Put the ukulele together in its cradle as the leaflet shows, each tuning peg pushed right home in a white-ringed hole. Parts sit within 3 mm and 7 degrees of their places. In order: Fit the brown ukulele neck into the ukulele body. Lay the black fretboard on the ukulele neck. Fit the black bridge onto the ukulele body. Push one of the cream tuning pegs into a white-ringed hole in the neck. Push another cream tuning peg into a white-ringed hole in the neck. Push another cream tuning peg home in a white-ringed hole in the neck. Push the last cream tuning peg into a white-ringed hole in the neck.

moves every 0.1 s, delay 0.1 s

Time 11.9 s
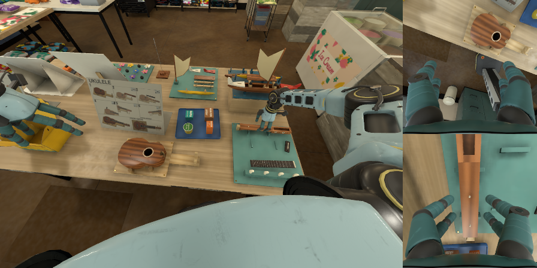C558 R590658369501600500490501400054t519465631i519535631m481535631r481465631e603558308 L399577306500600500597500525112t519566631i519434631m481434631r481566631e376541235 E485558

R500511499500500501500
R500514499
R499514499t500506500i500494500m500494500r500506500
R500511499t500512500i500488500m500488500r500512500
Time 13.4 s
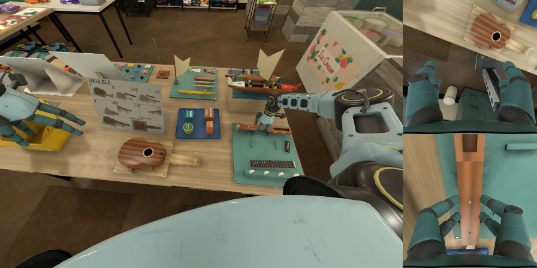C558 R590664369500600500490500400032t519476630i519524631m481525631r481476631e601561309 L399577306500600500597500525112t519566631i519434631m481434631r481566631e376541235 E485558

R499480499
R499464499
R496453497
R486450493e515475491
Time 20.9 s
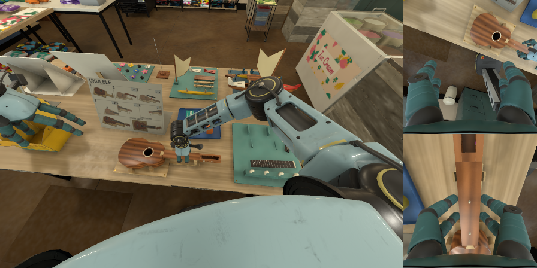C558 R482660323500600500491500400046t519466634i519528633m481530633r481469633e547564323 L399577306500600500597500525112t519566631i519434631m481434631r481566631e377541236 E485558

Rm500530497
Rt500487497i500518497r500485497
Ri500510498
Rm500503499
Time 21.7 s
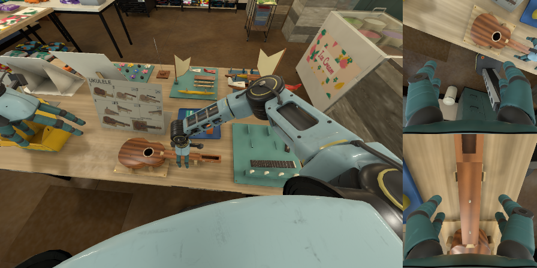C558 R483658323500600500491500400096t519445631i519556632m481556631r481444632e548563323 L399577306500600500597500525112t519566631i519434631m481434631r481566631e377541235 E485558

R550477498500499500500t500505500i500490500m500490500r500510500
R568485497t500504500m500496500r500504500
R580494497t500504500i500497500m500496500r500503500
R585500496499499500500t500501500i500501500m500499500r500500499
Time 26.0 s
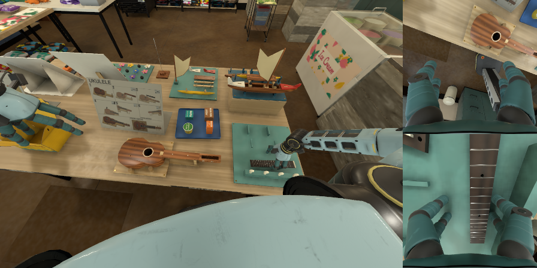C558 R599671322500600500497500400074t519455631i519545632m481545631r481456631e622555282 L399577306500600500597500525112t519566631i519434631m481434631r481566631e376541236 E485558

R500498504t500511486m500500499r500512484
R501497497t500509493i500496500m500496501r500508497
R501496491t500505500i500487499m500490500r500509500
R501496488t500502502i500484496m500486495r500506501
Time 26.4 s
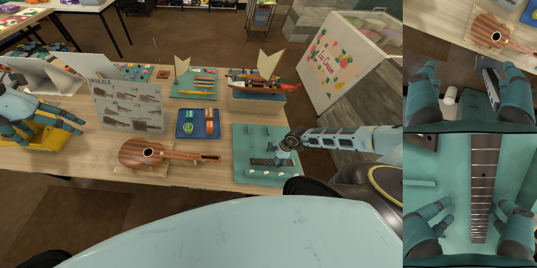C558 R600671324500600500497500400065t519465622i519545631m481543630r481464623e622555281 L399577306500600500597500525112t519566631i519434631m481434631r481566631e376541236 E485558

R501496489t500498497i500498494m500498492r500501493
R501497491t500501492i500501490m500502490r500498492
Rt500501493i500503491m500503492r500498493 L500500499
Rt500504494i500498492m500498493r500501495
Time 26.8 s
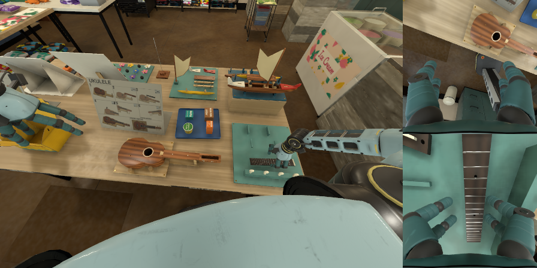C558 R600670321500600500497500400057t519465620i519537624m481537622r481466620e623554279 L399577306500600500597500525112t519566631i519434631m481434631r481566631e376541236 E485558

R500499498i500495493m500495494
Rt500503499i500496499m500496499r500504499
Rt500507497i500489497m500489497r500511496
Rt500499500i500498498m500499499r500500499
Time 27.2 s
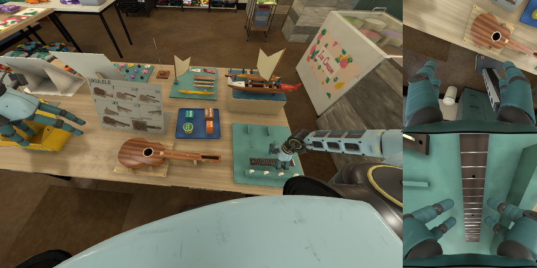C558 R600669320500600500497500400050t519468616i519534618m481533617r481468616e623554279 L399577306500600500597500525112t519566631i519434631m481434631r481566631e376541236 E485558

Rt500498500r500498500
hold
hold
hold
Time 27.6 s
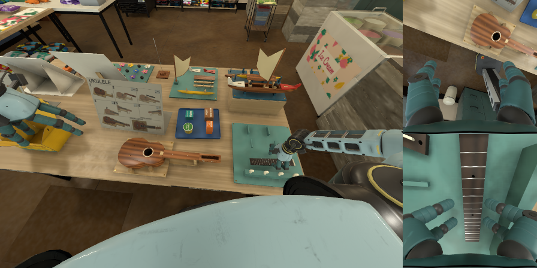C558 R600669320500600500497500400047t519468615i519531616m481531616r481469615e623554279 L399577306500600500597500525112t519566631i519434631m481434631r481566631e376541236 E485558

R500506496
R500513494
R500518494
R500518495t500505496i500495496m500495496r500504496
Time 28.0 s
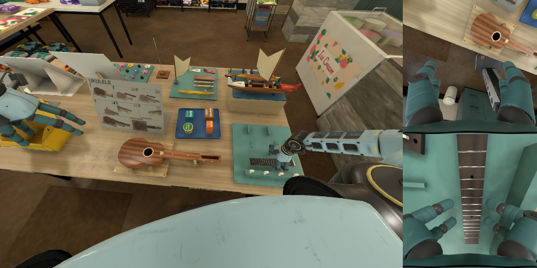C558 R600672319500600500497500400048t519468615i519532616m481532616r481469616e623554280 L399577306500600500597500525112t519566631i519434631m481434631r481566631e376541236 E485558

R500514498
R500509498i500496496m500496496r500504496
Rt500503497i500497497m500497497r500503497
Ri500498497m500498497r500502497
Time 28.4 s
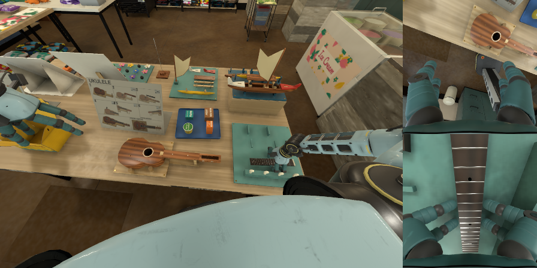C558 R600676319500600500497500400038t519473611i519527611m481527611r481473612e621557283 L399577306500600500597500525112t519566631i519434631m481434631r481566631e376541236 E485558

R500501499t500503498i500497498m500497498r500503498
Rt500504498i500497498m500497498r500503498
Rt500504499i500496499m500496499r500504499
Rt500505500i500496500m500496500r500504500
Rt500500501i500501500m500495500r500505500
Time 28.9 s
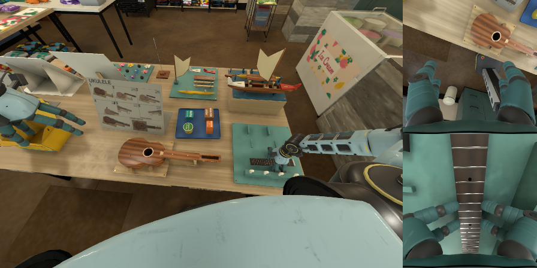C558 R600676319500600499497499400030t519478609i519523609m481524609r481477609e621557284 L399577306500600500597500525112t519566631i519434631m481434631r481566631e376541236 E485558

Rt500501500i500499500m500499500r500501500
Rt500503499i500495498m500496498r500504498
Rt500504498i500494497m500496497r500505497
Rm500496498
Rm500496498r500504498
Ri500495498
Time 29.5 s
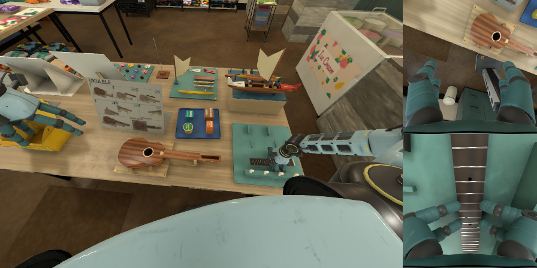C558 R600676319500600500497500400027t519479609i519522609m481522609r481479609e621557283 L399577307500600500597500525112t519566631i519434631m481434631r481566631e376541236 E485558

hold
R500499499
R500494499
R500489499
R500484499
R500478499
R500469498
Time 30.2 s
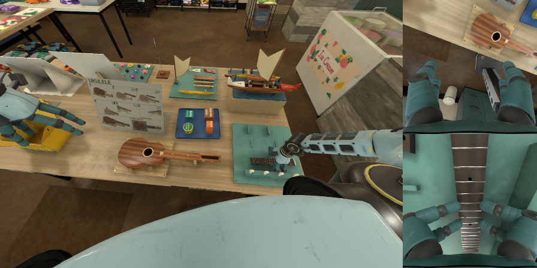C558 R600674319500600500497500400027t519479609i519522609m481522609r481479609e622555281 L399577306500600500597500525112t519566631i519434631m481434631r481566631e376541236 E485558

R496460499
R489453501
R475455502
R458463504499501500500
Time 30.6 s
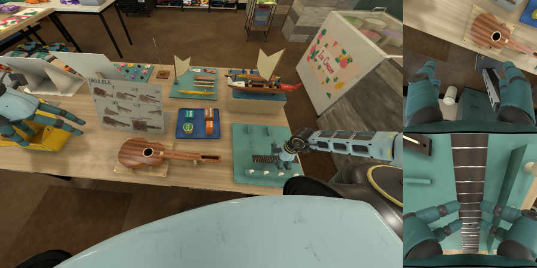C558 R599663319500600500497500400027t519479609i519522609m481522609r481479609e625551273 L399577306500600500597500525112t519566631i519434631m481434631r481566631e376541236 E485558

R441474507
R428485509499501500500
R420493510
R416498509500502501500
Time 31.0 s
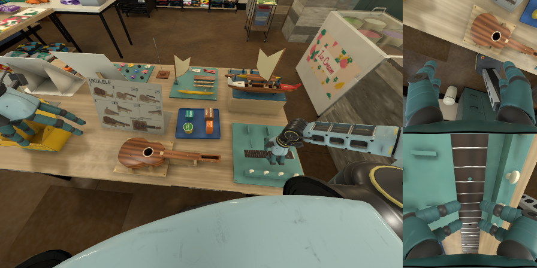C558 R584653321500600500496500400027t519479609i519522609m481522609r481479609e624552276 L399577307500600500597500525112t519566631i519434631m481434631r481566631e376541236 E485558

R414500509
R414501508e457519563
R415501508500501501500e449518562
R415501509500501500500
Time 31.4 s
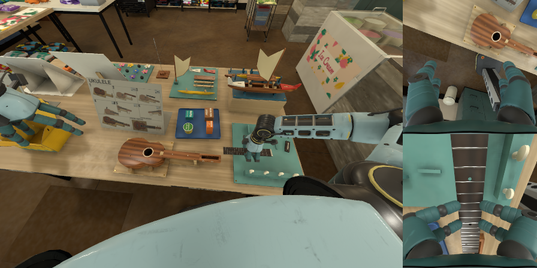C558 R557653324500600499495499400027t519479609i519522609m481522609r481479609e615558294 L399577306500600500597500525112t519566631i519434631m481434631r481566631e376541236 E485558

R415501510
R415501509500501501500
R414501509500501501500
R414501508
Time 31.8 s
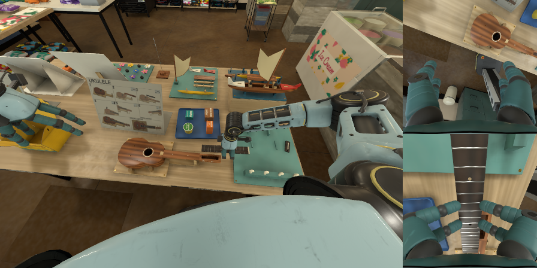C558 R531654328501600499494499400026t519479609i519522609m481522609r481479609e596563312 L399577306500600500597500525112t519566631i519434631m481434631r481566631e377540235 E485558

R415501509501502501500e423514524
R417501509
R423500508
R433500507
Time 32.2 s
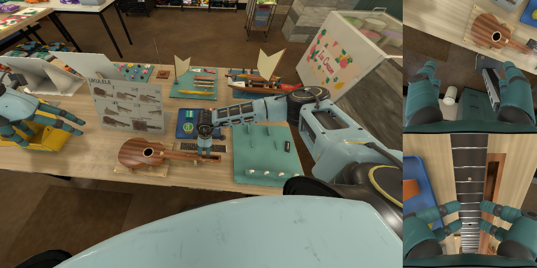C558 R501654331501600499492499400026t519479609i519522609m481522609r481479609e567570321 L399577306500600500597500525112t519566631i519434631m481434631r481566631e377541235 E485558

R448500505500501501500
R463500504
R478499503
hold
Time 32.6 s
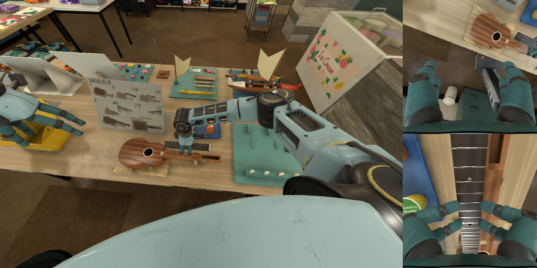C558 R484655333501600498491498400026t519479609i519522609m481522609r481479609e553572321 L399578306500600500597500525112t519566631i519434631m481434631r481566631e377541235 E485558

R497499501
hold
hold
hold
hold
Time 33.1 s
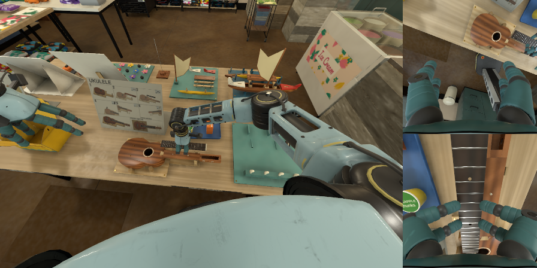C558 R482655334500600499491499400027t519479609i519522609m481522609r481479609e552572321 L399577306500600500597500525112t519566631i519434631m481434631r481566631e377541235 E485558

hold
R503500500
hold
hold
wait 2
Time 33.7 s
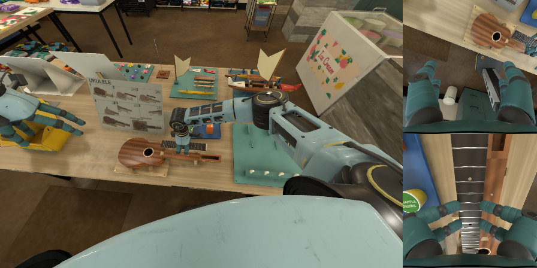C558 R482655334500600499491499400027t519479609i519522609m481522609r481479609e553572321 L399577306500600500597500525112t519566631i519434631m481434631r481566631e377541235 E485558

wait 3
R495500493
R489501486
R481503479
R478505475501500500500
R479506477
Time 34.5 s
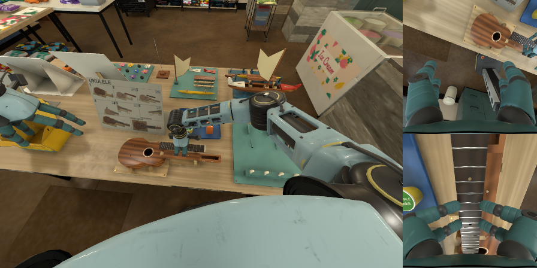C558 R479655331500600499491499400027t519479609i519522609m481522609r481479609e550573320 L399577306500600500597500525112t519566631i519434631m481434631r481566631e377541235 E485558

R484506482
R491508489
R496509493
R499510497
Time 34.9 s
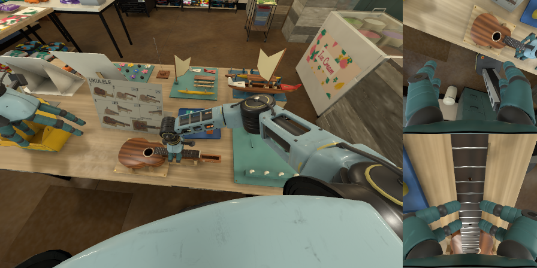C558 R473658325500600499491499400027t519479609i519522609m481522609r481479609e544575318 L399578306500600500597500525112t519566631i519434631m481434631r481566631e377541235 E485558

R500509498
R501508499
R501507499
hold
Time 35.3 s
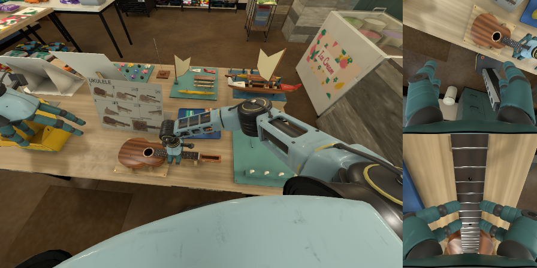C558 R473661324500600499491499400027t519479609i519522609m481522609r481479609e543576317 L399577306500600500597500525112t519566631i519434631m481434631r481566631e377541235 E485558

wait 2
Rt500502499i500496498m500497499r500503499
R501500499t500501500i500499500m500499500r500501500
Rt500499500i500501500m500501500r500499500
R501498499t500497500i500503500m500503500r500497500
R501490499t500495501i500504501m500504501r500495501
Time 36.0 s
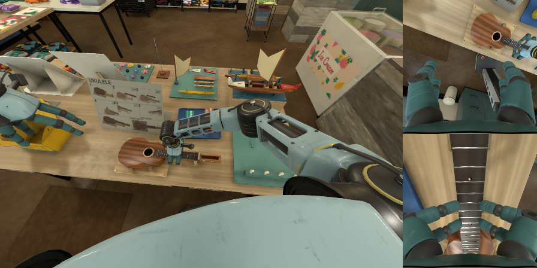C558 R473662324500600499491499400027t519479609i519522609m481522609r481479609e543577317 L399578306500600500597500525112t519566631i519434631m481434631r481566631e377541235 E485558

R501481499t500490507i500511507m500509507r500490507
R501476500i500508506
R502477500t500494505
R501484499m500503502
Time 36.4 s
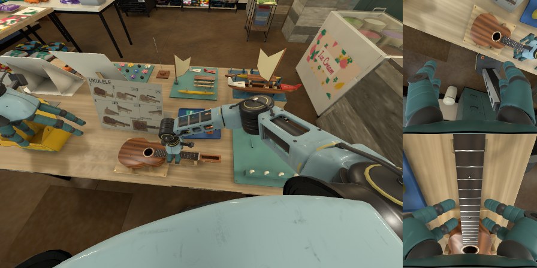C558 R473656324500600500491500400045t519469615i519530614m481530615r481470614e544575318 L399577306500600500597500525112t519566631i519434631m481434631r481566631e377541235 E485558

R501491499i500501501
Rr500499500
hold
hold
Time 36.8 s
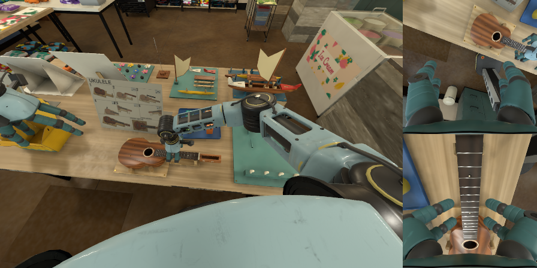C558 R473653324500600499491499400048t519468616i519532616m481532616r481468616e545573319 L399577306500600500597500525112t519566631i519434631m481434631r481566631e377541235 E485558

hold
Rt500495505i500505505m500505505r500495505
Rt500484512i500515512m500516512r500485512
Rt500473515i500527515m500527515r500473515
Rt500474510i500528511m500528511r500472511
Rt500484505i500518506m500518506r500482506
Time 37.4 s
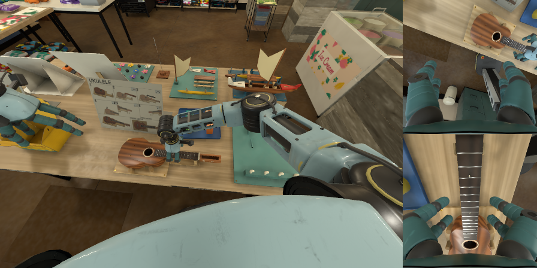C558 R472653324500600499491499400075t519453627i519545626m481545626r481455626e545573319 L399577306500600500597500525112t519566631i519434631m481434631r481566631e377541235 E485558

Rt500492501i500511501m500511501r500489501
Rt500496500i500505500m500505500r500495500
hold
R503499500t500504500i500494500m500494500r500506500
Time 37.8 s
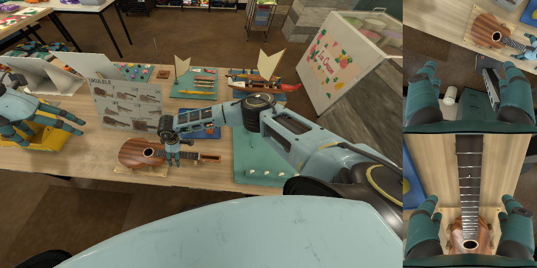C558 R472653324500600499491499400112t519435631i519565631m481565631r481435631e545573319 L399577306500600500597500525112t519566631i519434631m481434631r481566631e377541235 E485558

R509495500500498500500t500512500i500488500m500488500r500512500
R519491501500496500500i500488500m500488500r500512500
R537491504500492500500t500510500i500489500m500489500r500511500
R554494506500488500500t500510500i500489500m500489500r500511500
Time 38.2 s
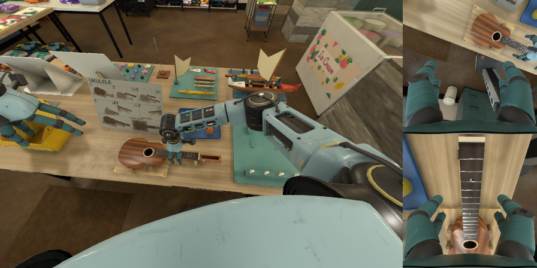C558 R476652324500600500493500400093t519446632i519555631m481555631r481445631e547572320 L399578306500600500597500525112t519566631i519434631m481434631r481566631e377541235 E485558

R571498508500484500500t500511500i500489500m500489500r500512500
R582501509500482500500t500510500i500489500m500489500r500511500
R588503509500480499500t500510500i500489500m500489500r500511500e574482495
R590503509499479499500t500511500i500489500m500489500r500511500
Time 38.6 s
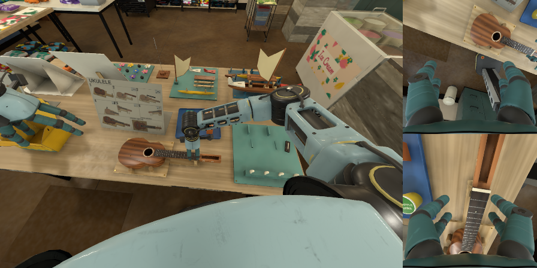C558 R496651327499600500510500400069t519458632i519543631m481543631r481457631e565569322 L399577306500600500597500525112t519566631i519434631m481434631r481566631e377541235 E485558

R590504509499479499500t500511500i500489500m500488500r500512500
R590504509499479499500t500512500i500488500m500488500r500512500
R590504509500479499500t500501500i500498500m500498500r500502500
R591504509500478499500t500506499i500492499m500492499r500508499
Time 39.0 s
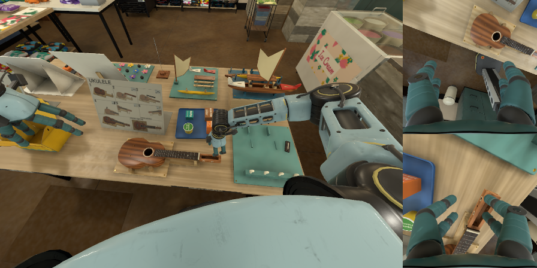C558 R524652330500600500532500405044t519471632i519531632m481530631r481470631e589563317 L399577306500600500597500525112t519566631i519434631m481434631r481566631e377541235 E485558

R591504509500478499500m500495500r500505500
R590504509500478499500m500494499r500506499
R589504509500479500500i500497500m500497500r500502500
R589504509500479500500t500503500i500495500m500495499r500505499
